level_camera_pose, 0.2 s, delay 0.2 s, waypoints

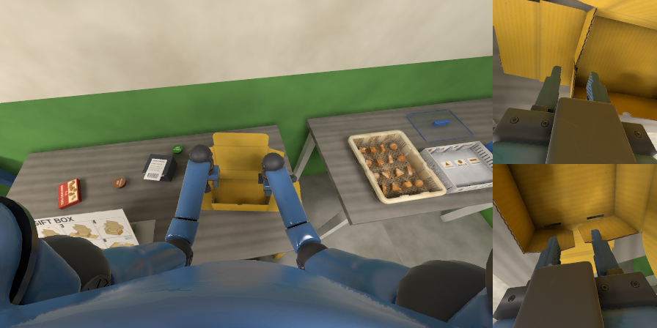R 95 802 375, 1 100 5, 1 -5 100, 48. L -155 785 387, 0 100 0, 100 0 -1, 40. Base. Camera 1668, 0 85 53, 100 0 0
R524700344501600505501495600048 L461696347500600500600500499040 B500500500

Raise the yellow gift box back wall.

R524704343500600498501502600049 L461697347500600500600500499040
